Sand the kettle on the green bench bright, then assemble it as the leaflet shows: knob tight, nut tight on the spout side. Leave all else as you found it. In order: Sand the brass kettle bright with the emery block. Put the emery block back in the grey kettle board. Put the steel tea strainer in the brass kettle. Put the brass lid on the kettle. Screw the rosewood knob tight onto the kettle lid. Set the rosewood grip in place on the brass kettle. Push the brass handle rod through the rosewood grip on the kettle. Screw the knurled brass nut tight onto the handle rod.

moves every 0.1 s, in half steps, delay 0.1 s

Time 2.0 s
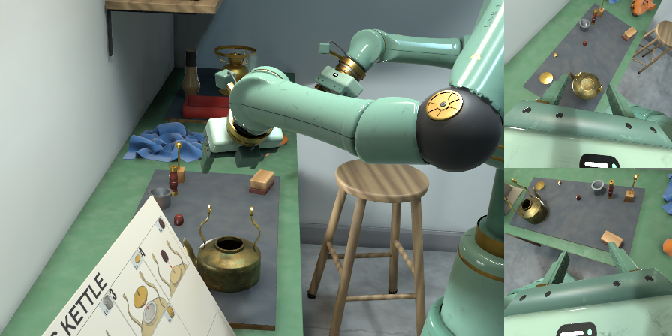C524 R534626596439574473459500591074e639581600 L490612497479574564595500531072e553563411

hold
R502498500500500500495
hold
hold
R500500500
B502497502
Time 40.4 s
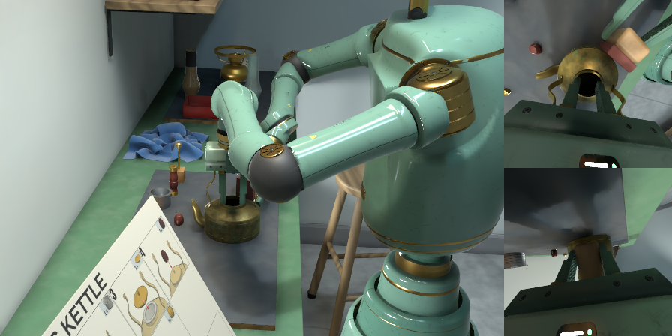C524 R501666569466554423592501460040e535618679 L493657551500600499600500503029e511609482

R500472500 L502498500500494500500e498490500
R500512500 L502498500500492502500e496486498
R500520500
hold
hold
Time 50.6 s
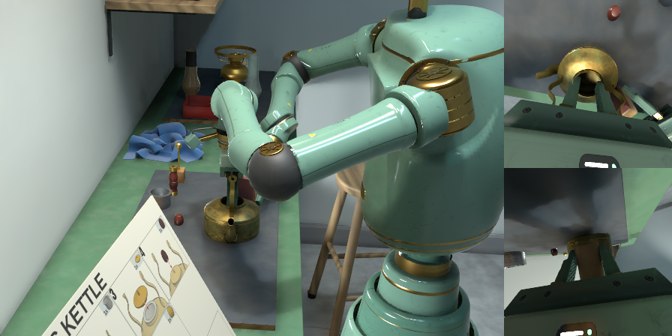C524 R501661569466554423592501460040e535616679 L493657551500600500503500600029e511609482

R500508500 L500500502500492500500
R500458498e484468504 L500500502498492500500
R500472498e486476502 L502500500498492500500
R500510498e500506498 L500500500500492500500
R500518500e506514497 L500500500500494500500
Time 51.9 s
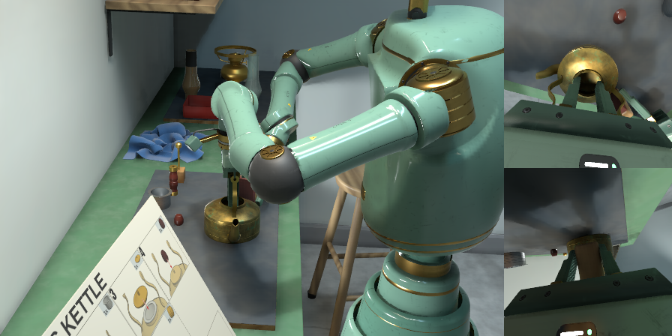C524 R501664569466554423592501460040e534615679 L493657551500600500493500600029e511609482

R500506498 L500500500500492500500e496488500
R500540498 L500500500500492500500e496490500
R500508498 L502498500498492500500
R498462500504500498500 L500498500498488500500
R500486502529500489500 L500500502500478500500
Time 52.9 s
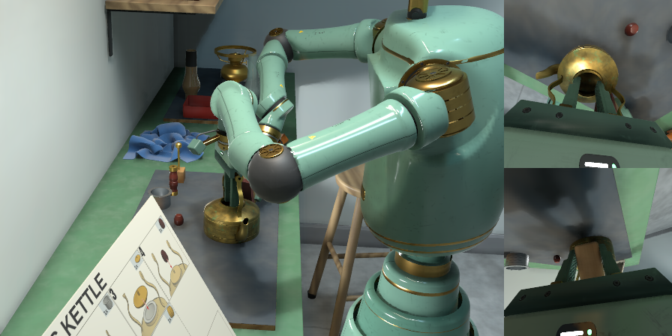C524 R500660568473575440592501460040e522600671 L493657551500600499468501595029e511609482

R500508502 L500500502500496500500
R497464490
R500490496 L500500500500496500500e496488502
R505536505 Le496484500
R500510502 L502498502498496500500
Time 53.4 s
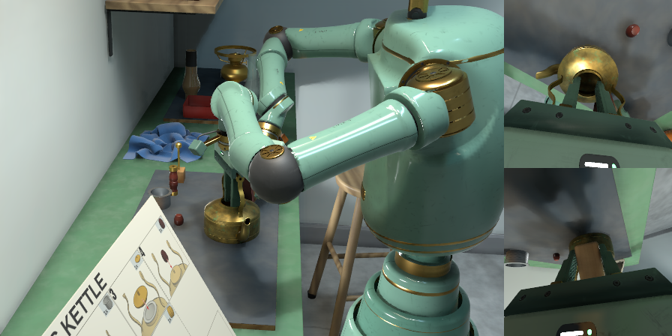C524 R501663569473575440592501460040e523601671 L493657551500600500464500593029e510608481

R495464491 L502498502498496500500
R500488496 L500500502500496500500
R505534505 L500500500500496500500
R500510502 L500500502500496500500
R495466491 L500500502498494500500
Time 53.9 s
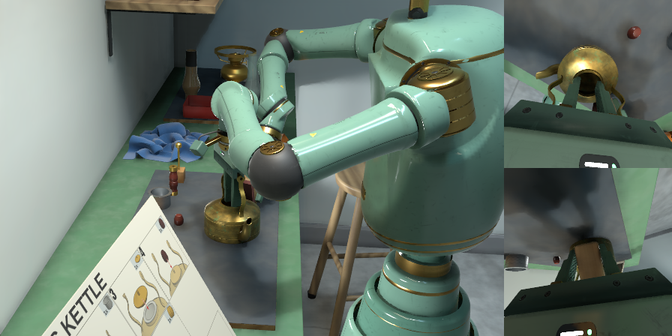C524 R501665570473575439592501461040e523601671 L493657551500600500461500592029e510608481

R499488494
R504532504 L502500500500496500500
R500510500 L502500502500496500500
R495466491 L500498502498496500500
R498490496 L500500502498496500500
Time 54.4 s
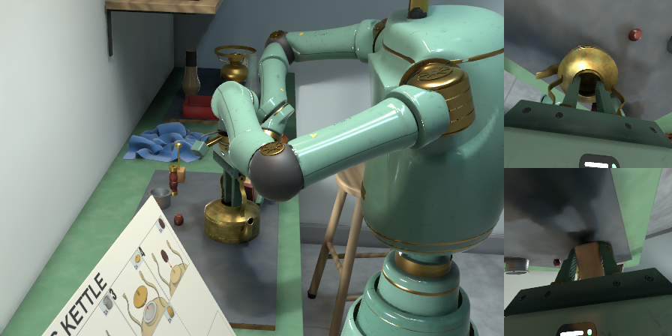C524 R501662569473575440592501460040e522599671 L493657551500600500458500591028e510608481

R505534505 L500500502500494500500
R500508500
R495464491 L500500502500496500500
R497490494 L500500502500496500500
R505534505 L502500502500494500500
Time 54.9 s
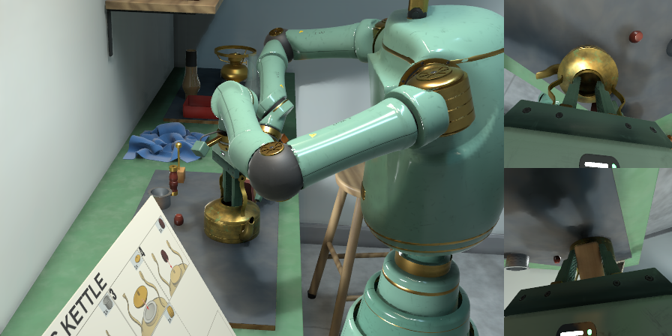C524 R501660569473575440592501460040e522599671 L493657551500600500454500589028e511608481

R500508500
R495466491 L500498502498496500500
R497490494 L500500502500496500500
R504534504494500503500 L502500500500494500500
R502514500471500511500 L502500502500488500500
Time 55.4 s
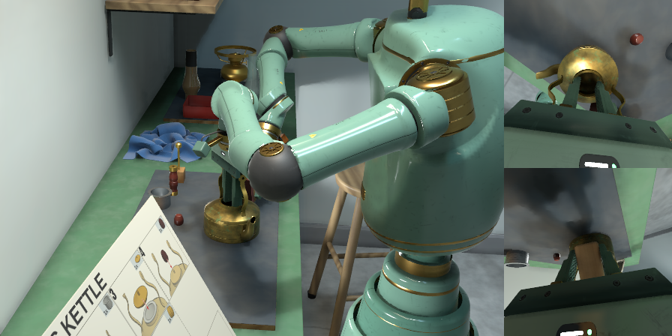C524 R501663569473575439592501460040e524602672 L493657551500600500451500587028e511609481

R497472490450500522500 L500500502500482500500
R499494494464500518500 L500498502498484500500
R502538498485500508500 L502498502498488500500
R500524498 L502500500500492500500e496490500
R500488498 L502500500500494500500e496488498
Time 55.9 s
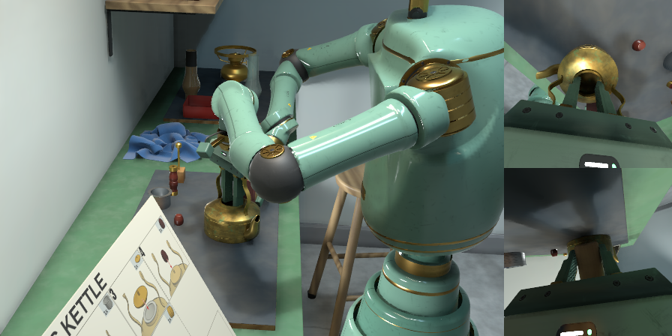C524 R501667569466554423592501460040e535617679 L493657551500600499440501580028e510609482

R500478498 L500500502500496500500e498492500
R500490498500498500500 Le498498502
R500496498
hold
hold
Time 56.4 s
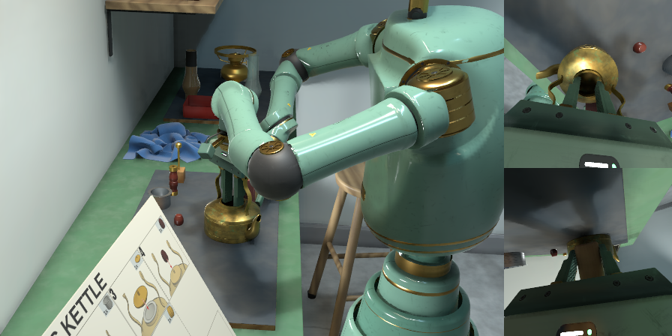C524 R501664569466554423592501461040e534615679 L493657551500600499438500579028e510608481

hold
hold
R500480498 L500500500500496500500
R500472498 L500500500500494500500
R500506498 L502500500500492500500
R500542498 L502498500500492500500
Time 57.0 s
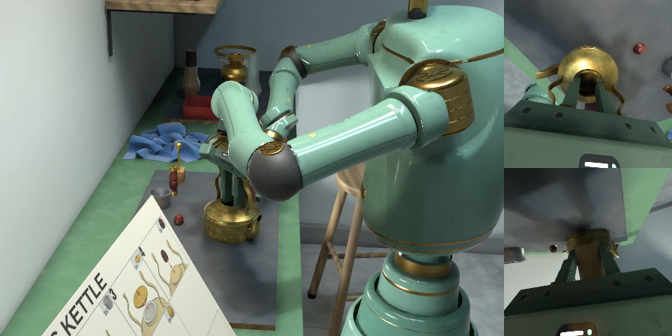C524 R501663569466554423592501461040e534614679 L493657551500600500435500576028e510608481

R500508498 L500498502498492500500
R500462498 L500498502498492500500
R500488498 L502500502500492500500
R500534498 L502500500500492500500
R500508498 L500500502500492500500
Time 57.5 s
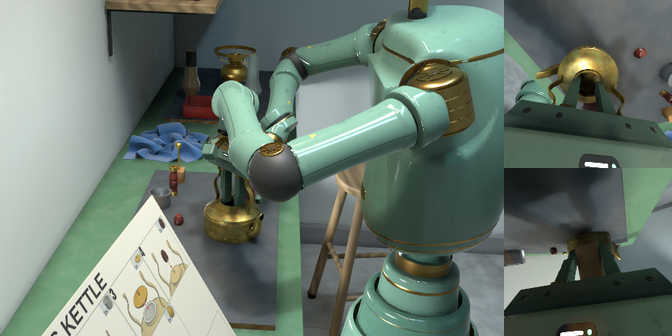C524 R501665569466554423592501461040e534616679 L493657551500600499430500572028e510608482

R498464498 L500500502500492500500
R500488498 L500500502500492500500
R500534498 L502500500500492500500
R500508498 L500500502500494500500
R500462498 L500500502500494500500
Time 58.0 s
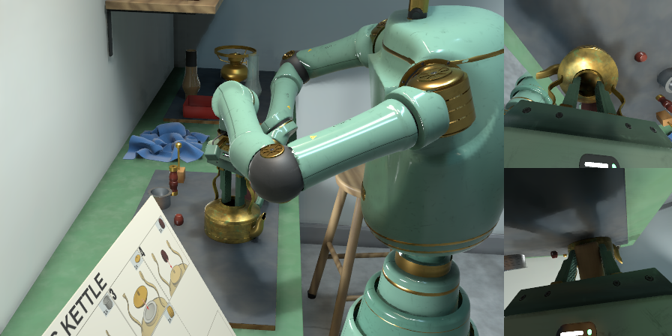C524 R501665569466554423592501461040e534616679 L493657551500600499426500567028e510609482

R500488498 L500500502500492500500
R500534498 L502500500500492500500
R500508498 L500500502500492500500
R500462498 L500500502500492500500e498494500
R500488496 L500500500500492500500e498490500
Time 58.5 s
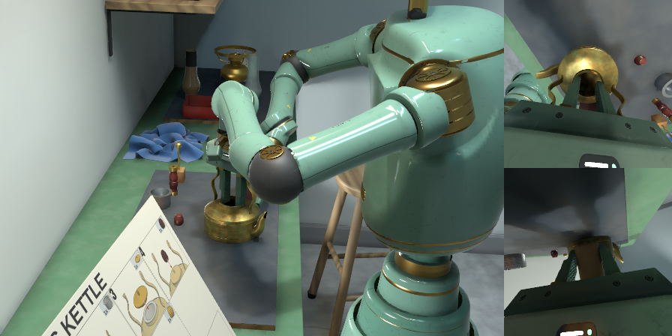C524 R501663569466554423592501461040e534616679 L493657551500600499421500562028e511610482

R500534496 L500500500500492500500e498492500
R500508498 L502498502500492500500
R500464498 L500498502500492500500
R500488498 L500500500500492500500
R502534498 L502500500500492500500
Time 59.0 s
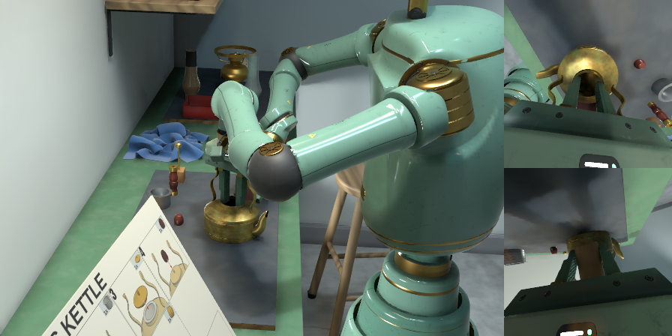C524 R501663569466554423592501461040e534614679 L493657551500600500417500555028e510608481

R502508498 L502498502500494500500
R500462498 L500498502500490500500
R498488498 L500498502500468500500e498498504
R500534498 L502498502500450500500
R502506498 L502500502500462500500e498500502
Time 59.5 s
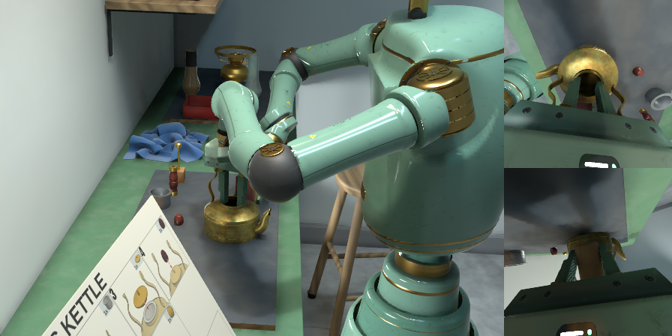C524 R501666569466554423592501461040e535616679 L493657551500600499406500535028e511609482

R500462498 L500500502500480500500
R500488498 L500500500500490500500
R500534498 L500500500500492500500
R500506498 L500500502500494500500
R500460498 L500500502500494500500
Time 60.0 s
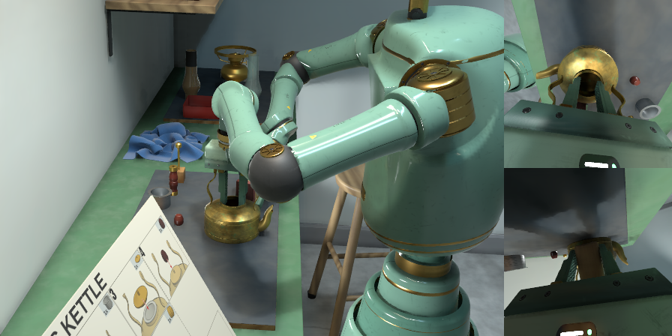C524 R501665569466554423592501461040e535616679 L493657551500600499403500524028e510609482

R500488498 L502500500500492500500
R500534498 L502500500500492500500
R500506498 L500498502500494500500
R500462498 L500498502500494500500
R500488498 L500498502500492500500
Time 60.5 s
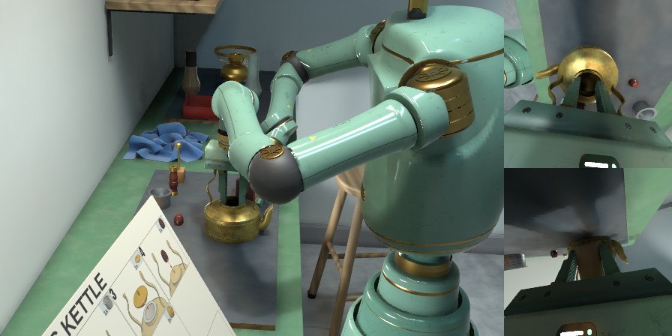C524 R501662569466554423592501461040e534614679 L493657551500600499402500518028e511609482

R500536498 L502498502500492500500e498494502
R500522498 L500498502500494500500e498490500
R498486498 L500500502500494500500e498490500
R498478498
R500488498
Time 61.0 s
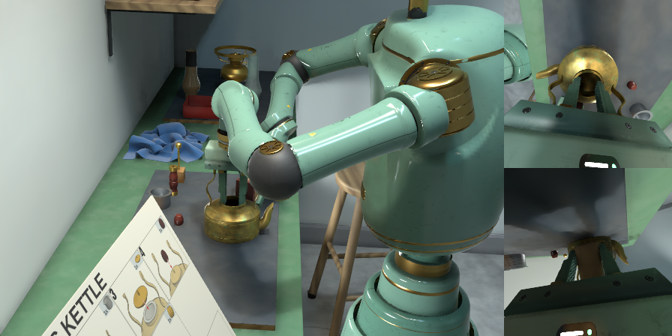C524 R501665569466555423592501461040e535616679 L493657551500600499401500512028e510608482

hold
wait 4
R500492498 L500500502500498500500
R500478498 L500500502500496500500
R500470498 L500500502500494500500
R500506496 L500500500500494500500
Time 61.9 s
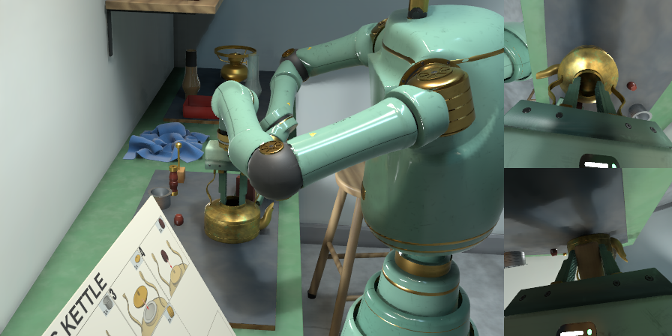C524 R501662569466554423592501461040e534614679 L493657551500600499401500510028e510608482

R500540496 L500500500500494500500
R500508498 L502500502500492500500
R498462498 L500500502500492500500
R498488498 L500500502500492500500
R500532498 L500500502500492500500
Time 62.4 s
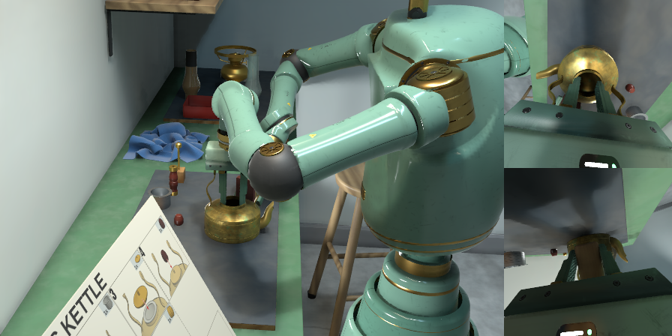C524 R501662569466554423592501461040e534614679 L493657551500600499400500505028e510608482

R500506498 L502500502500494500500
R500462498 L500500502500494500500
R500488496 L500500500500492500500
R500532498 L502500500500492500500
R500506498 L500500502500494500500
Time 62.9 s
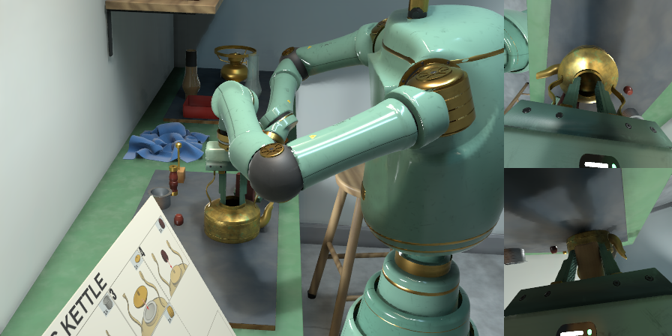C524 R501664569466554423592501461040e535617679 L493657551500600499400500497028e511609482

R500460498 L500500502500494500500
R500486498 L500500502500492500500
R498534498504500500500 L502500500500492500500
R495504495525502489500e456462469 L500500502500486500500
R493454495548502478500 L500500502500478500500
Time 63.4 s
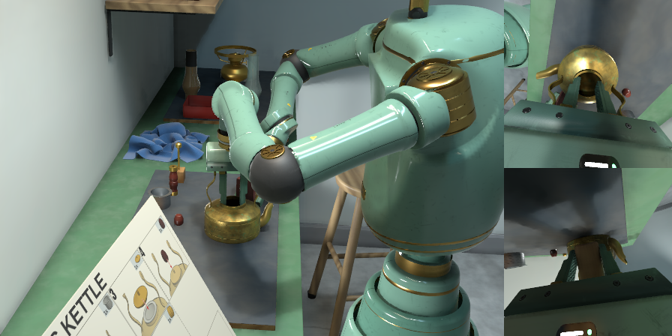C524 R501667569467557425592501460040e531613677 L493657551500600499400500490028e511610482

R502476498540500483500 L502500502500482500500
R507532505517498494500 L502500504502490500500
R502514502 L503500506500494500500
R495466491 L501500506500496500500
R497484494502500500500 L500500504502496500500
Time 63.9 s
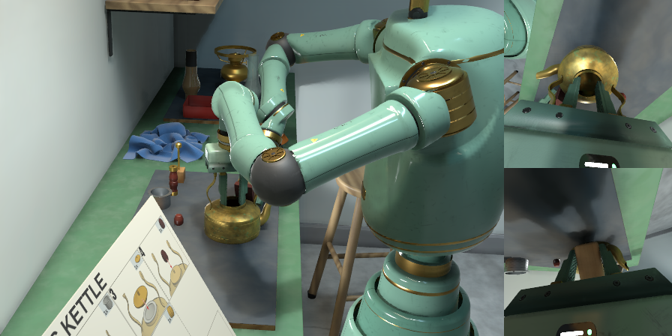C524 R501663569473575439592501461040e523600671 L493657551500600499402499479028e511610482

R502532504 L502500502502496500500
R500514500 L502500504500496500500
R495466491 L502500504500496500500
R497484492 L502500502500496500500
R504534504 L502500502500496500500
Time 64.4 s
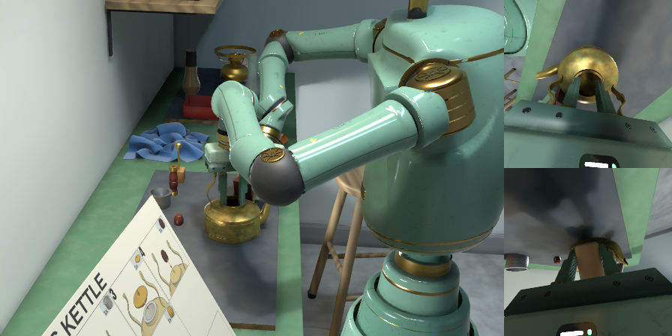C524 R500660569473575440592501461040e523600671 L493657551500600499403499475028e511611482

R502514502 L500500504500496500500
R495466491 L500500504500496500500
R497484492 L502500502500496500500
R502532504 L502500502500496500500
R500514502 L502500504500496500500
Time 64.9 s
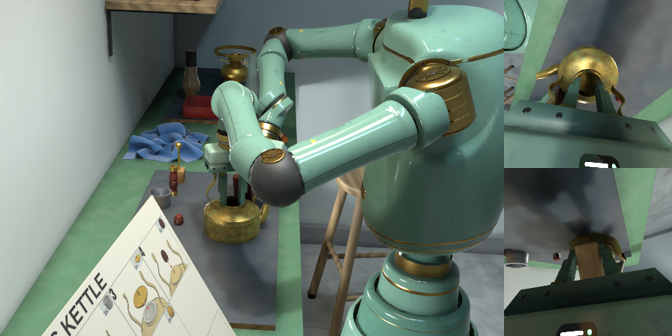C524 R501662569473575440592501461040e523602671 L493657551500600499404499471028e511611482

R495466491
R497484492 L500500502502496500500
R502532504
R500514502 L502500504500496500500
R493466493 L502500504500496500500
